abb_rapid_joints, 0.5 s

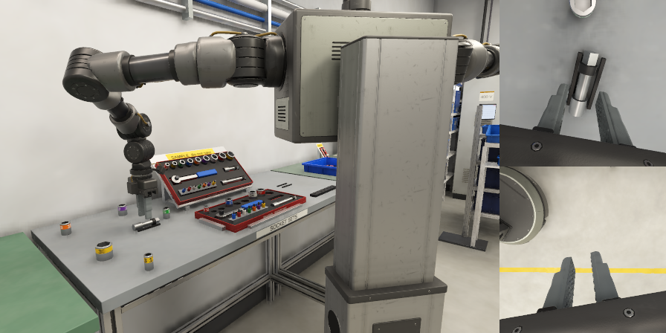R joints 105 65 -115 124 -77 -1 96, 395 -415 1062, 0 0 -100, 79 -61 0, 21. L joints 87 82 -122 104 -56 -8 59, 332 567 927, 0 0 -100, -78 -63 0, 34. Torso joints 882. Base. Camera -654 363 1255, 97 -15 -18, -15 -99 -2
T_ROB_R: MoveAbsJ [105.1,65.2,-115.5,124.4,-76.8,-1.2,95.5], vmax, fine, tool0;
T_ROB_R: g_MoveTo 20.7;
T_ROB_L: MoveAbsJ [87.0,81.5,-122.1,103.6,-55.8,-8.3,58.5], vmax, fine, tool0;
T_ROB_L: g_MoveTo 33.8;
Set_torso [881.6];
Set_base [0.0,0.0,0.0];

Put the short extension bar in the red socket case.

T_ROB_R: MoveAbsJ [105.0,65.3,-115.5,124.4,-76.8,-1.2,95.5], vmax, fine, tool0;
T_ROB_L: MoveAbsJ [82.5,79.3,-123.3,101.1,-49.9,-9.1,57.5], vmax, fine, tool0;
